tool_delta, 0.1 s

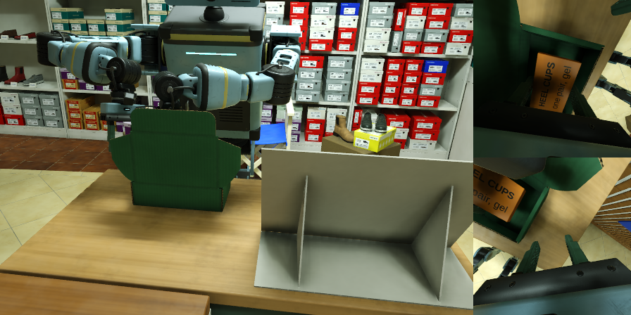R -309 372 988, -3 96 -27, -78 -19 -59, 50. L -167 399 942, 1 100 -1, 12 0 99, 68. Base. Camera 494, 1 37 93, 100 -2 0

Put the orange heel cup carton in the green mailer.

R500500500500500500500 L501502554500500500494 B500500500
